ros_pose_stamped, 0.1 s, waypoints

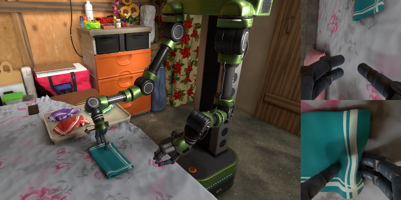R 624 -94 489, -1 10 -100, 11 -99 -10, 33, tips 0 -26 145, 12 24 146, -12 23 146. L 509 282 601, 82 -25 -52, -54 -1 -84, 21, tips 0 19 146, 12 -18 146, -12 -18 146. Base. Camera 900 842 1192, -48 -77 -41, -85 53 0
right_pose: {position: {x: 0.6238, y: -0.0939, z: 0.4887}, orientation: {x: -0.997, y: -0.055, z: 0.004, w: 0.048}}
right_gripper: {position: 0.0328}
right_thumb: {thumb_x: 0.0000, thumb_y: -0.0264, thumb_z: 0.1453}
right_index: {index_x: 0.0115, index_y: 0.0243, index_z: 0.1464}
right_middle: {middle_x: -0.0115, middle_y: 0.0227, middle_z: 0.1465}
left_pose: {position: {x: 0.5086, y: 0.2824, z: 0.6010}, orientation: {x: -0.573, y: 0.656, z: -0.419, w: 0.258}}
left_gripper: {position: 0.0207}
left_thumb: {thumb_x: 0.0000, thumb_y: 0.0194, thumb_z: 0.1455}
left_index: {index_x: 0.0115, index_y: -0.0185, index_z: 0.1464}
left_middle: {middle_x: -0.0115, middle_y: -0.0183, middle_z: 0.1463}
base: {forward: 0.0000, left: 0.0000, turn_left: 0.000}

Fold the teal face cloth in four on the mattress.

right_pose: {position: {x: 0.6233, y: -0.0911, z: 0.4838}, orientation: {x: -0.997, y: -0.055, z: 0.003, w: 0.056}}
right_gripper: {position: 0.0262}
right_thumb: {thumb_x: 0.0000, thumb_y: -0.0239, thumb_z: 0.1452}
right_index: {index_x: 0.0115, index_y: 0.0198, index_z: 0.1464}
right_middle: {middle_x: -0.0115, middle_y: 0.0185, middle_z: 0.1464}
left_pose: {position: {x: 0.5093, y: 0.2821, z: 0.6015}, orientation: {x: -0.572, y: 0.661, z: -0.414, w: 0.255}}
left_gripper: {position: 0.0210}
left_thumb: {thumb_x: 0.0000, thumb_y: 0.0203, thumb_z: 0.1454}
left_index: {index_x: 0.0115, index_y: -0.0188, index_z: 0.1465}
left_middle: {middle_x: -0.0115, middle_y: -0.0186, middle_z: 0.1464}
base: {forward: -0.0001, left: 0.0003, turn_left: 0.000}
